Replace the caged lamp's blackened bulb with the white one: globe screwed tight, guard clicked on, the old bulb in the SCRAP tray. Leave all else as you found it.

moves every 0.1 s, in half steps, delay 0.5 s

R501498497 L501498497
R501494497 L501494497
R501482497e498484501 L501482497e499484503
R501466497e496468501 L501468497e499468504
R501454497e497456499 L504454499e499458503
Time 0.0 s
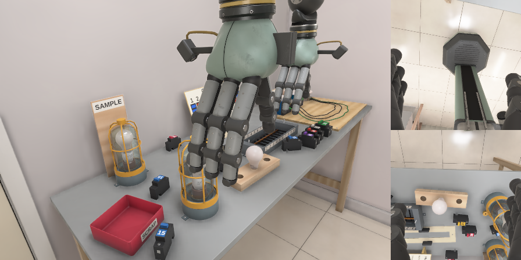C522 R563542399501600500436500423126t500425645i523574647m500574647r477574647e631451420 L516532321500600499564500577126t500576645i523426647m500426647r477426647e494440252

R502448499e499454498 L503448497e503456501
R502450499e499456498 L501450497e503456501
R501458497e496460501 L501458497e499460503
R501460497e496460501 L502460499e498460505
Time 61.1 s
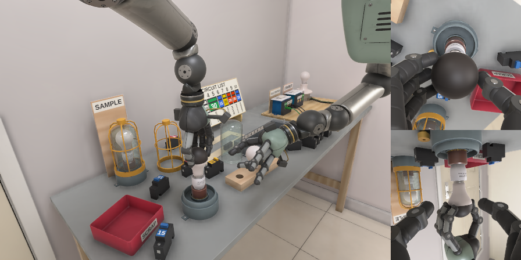C522 R527585402408534483519501402056t500462645i523600631m500536646r477599632e656549457 L497576396500600501471501404054t500535645i523470646m500463647r477472646e474476333

Lt500500499i500499500m500499500r500499500
L502498499500512500500t500501500i500499500r500499500
L502498499500556500500t500505500i500495500m500496500r500495500
L502498499500588500500t500508500i500489500m500493499r500487500
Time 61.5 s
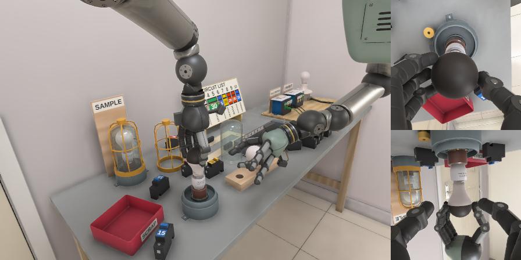C522 R527585402408534483519500402056t500462645i523600631m500536646r477599632e656549457 L497576396500600500551501414055t500536645i523469646m500463647r477472646e474476333

L503498501498606501500t500506500i500491500m500495499e498490507
L503498501498610501500m500498500r500493501
L503498501500610500500t500501500m500501500e500482511
L502500499500608500500m500502500
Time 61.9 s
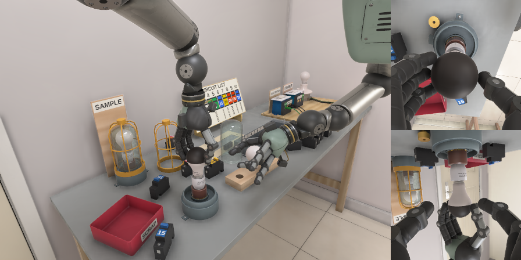C522 R527585402408534483519501402056t500462645i523600631m500536646r477599632e656549457 L497576396500600500572500431059t500537644i523468646m500461647r477470646e474477333

L502498499500608500500i500500501m500503500
L504498499498610501500
Re498498501 L504498499498610501500e500486511
L503498501500610500500
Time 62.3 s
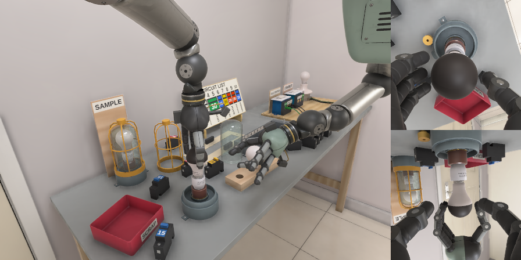C522 R527585402408534483519501402056t500462645i523600631m500536646r477599632e656549457 L497576396500600500506500400070t500543645i523459646m500456646r477459646e474475334

L503498501500608500500
Re497500499 L502498499500610500500e501486508
L502498499500610500500
L502498499500610500500
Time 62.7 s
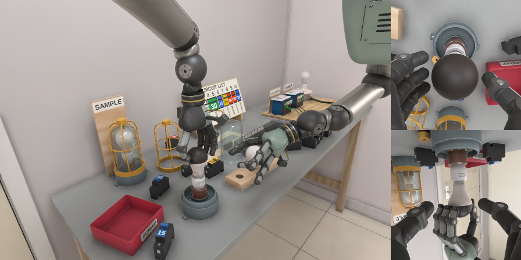C522 R527585402408534483519501402056t500462645i523600631m500536646r477599632e656550457 L497576396500600500431500427068t500543644i523458647m500458646r477458647e474472335

L504500499498610501500e500484511
L503498501501608502500
L502498499500610500500
L502498499498608501500e500484513
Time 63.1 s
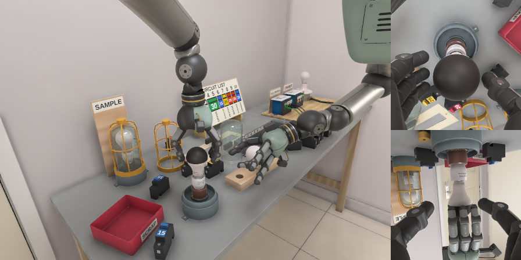C522 R527585402408534483519501402056t500462645i523600631m500536646r477599632e656549457 L497576396500600500400500502067t500543644i523458647m500458646r477458647e474469336

Re498500501 L502498499500610500500
L502498499500610500500e500502500
Re499506503 L504500499500610500500
L502498499500608500500
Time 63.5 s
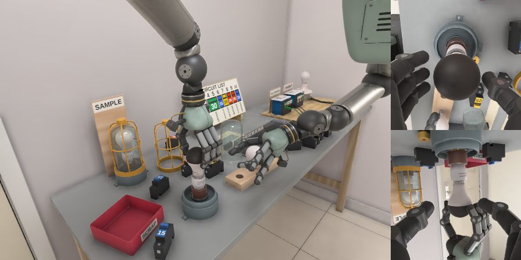C522 R527585402408534483519501402056t500462645i523600631m500536646r477599632e656549457 L497576396500600500434500575067t500543644i523458647m500458646r477458647e474466338

L504500499498610501500e499506498
Re498498501 L503496501501610502500
L502498499500610500500e500498500
L500496500500610500500
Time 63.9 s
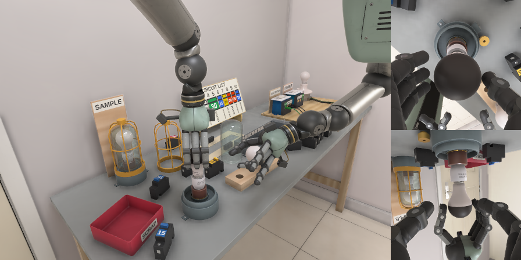C522 R527585402408534483519501402056t500462645i523600631m500536646r477599632e656549457 L497576396500600500511500599067t500543644i523458647m500458646r477458647e474464339

L504500499500596500500t500496501i500503500m500504501r500503500
L503498501500574500500t500493501i500507500m500507501r500507500
L502500499500548500500t500490500i500510500m500510500r500510500e501490508
L502498499500522500500t500499500i500501500m500501500r500501500
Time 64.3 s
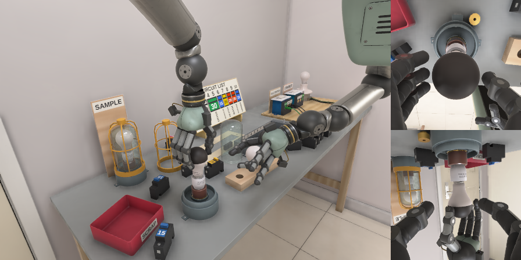C522 R527585402408535483519501402056t500462645i523600631m500536646r477599632e657550457 L498576396500600500580500559067t500543644i523458647m500458646r477458647e474464339

Lt500492498i500502499m500504499r500502499
Lt500479495i500508498m500511498r500508498
Lt500467489i500516497m500519496r500516497
Lt500470490m500520496r500513497
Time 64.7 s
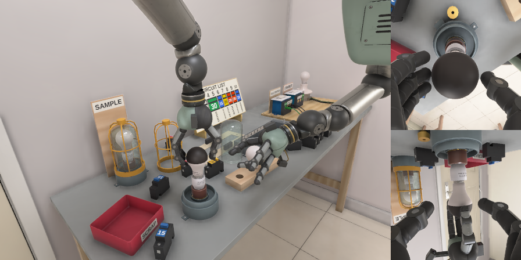C522 R527585402408534483519501402056t500462645i523600631m500536646r477599632e657550457 L497576396500600500600500493062t500541645i523461647m500461647r477461647e474463339

L500496500501496502500t500467488i500517496m500527494r500514497
L500496500500476500500t500468489r500513497
L500496500500452500500t500469489i500516496m500526494r500512497
L500496500500424500500t500469490i500515497m500525495r500511498
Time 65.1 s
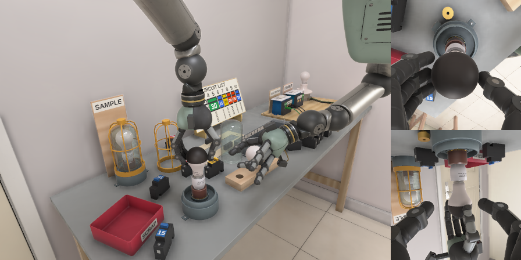C522 R527585402408534483519501402056t500462645i523600631m500536646r477599632e656549457 L498576396500600500599500483055t500535645i523467646m500463647r477467646e474462340

L500496500500402500500t500470490i500514497m500524495r500510498
L500496500500392500500e499512492
Re498500501 L499496498501390502500t500471491i500513497
L499496498501388502500m500523495
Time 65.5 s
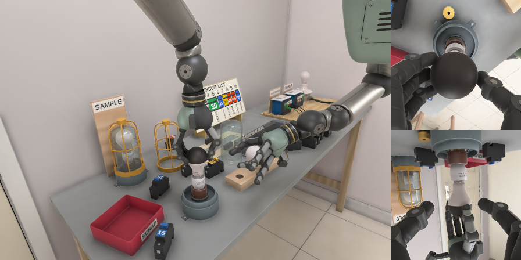C522 R527585402408534483519500402056t500462645i523600631m500536646r477599632e656549457 L498576396500600500600500491053t500534644i523469646m500463647r477472645e474462340

L499498496500388500500
L499496496500390500500
L501496496500388500500
L500498494500390500500e499512492
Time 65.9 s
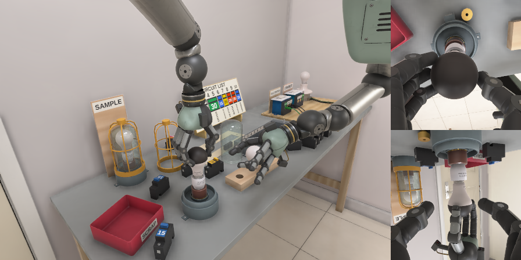C522 R527585402408534483519500402056t500462645i523600631m500536646r477599632e657550457 L498576397500600500584500554053t500534644i523470646m500463647r477472646e474465338

L500498494500390500500
L502496493500388500500
L502496493500390500500e500508494
L502498493500388500500
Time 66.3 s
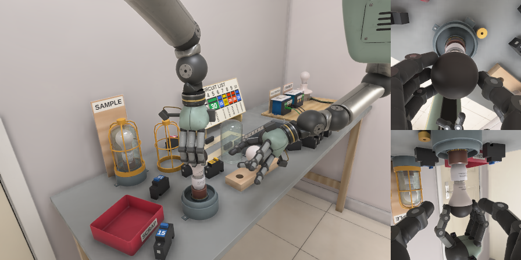C522 R527585402408534483519500402056t500462645i523600631m500536646r477599632e656549457 L498576397500600500516500599053t500534645i523470646m500463647r477472646e474468337

L504498492500390500500t500472491m500522495r500509498
L504498492500390500500
L506496494500390500500i500512497e501510497
L506496494498390501500e499508498
